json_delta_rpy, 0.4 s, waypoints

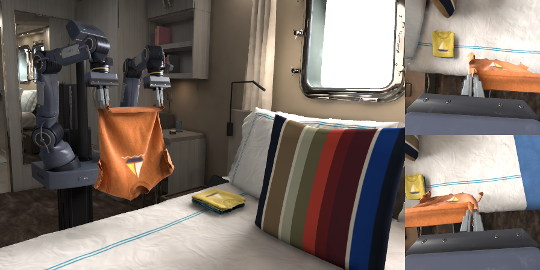R 491 -132 473, 21 1 -98, 3 -100 0, 4. L 485 124 473, 21 1 -98, 2 -100 0, 3. Base. Camera 1556 -658 548, -71 69 -15, 70 72 3

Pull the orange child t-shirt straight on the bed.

{"right": {"position": {"x": -14.3, "y": 1.1, "z": -22.1}, "rotation": {"roll": 0.0, "pitch": 0.2, "yaw": -0.1}, "grip": 0.00}, "left": {"position": {"x": -14.7, "y": 1.5, "z": -22.3}, "rotation": {"roll": 0.1, "pitch": 0.2, "yaw": 0.0}, "grip": 0.00}, "base": {"forward": -0.1, "left": -0.1, "turn_left": 0.0}}
